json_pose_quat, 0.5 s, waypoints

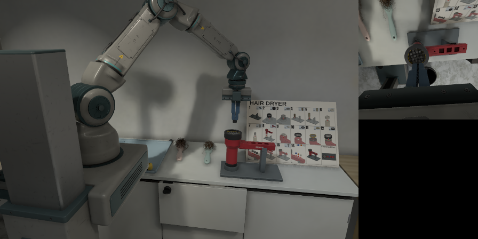R 440 -414 249, 0 0 -100, 3 -100 0, 2. Base. Camera -568 -400 557, 93 20 -31, 21 -98 -2
{"arm": {"position": [0.440, -0.414, 0.249], "rotation": [0.002, -1.000, -0.013, -0.002], "gripper": 0.002}, "base": [0.000, 0.000, 0.000]}

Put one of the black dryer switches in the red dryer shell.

{"arm": {"position": [0.446, -0.492, 0.186], "rotation": [0.001, -1.000, -0.009, -0.002], "gripper": 0.000}}
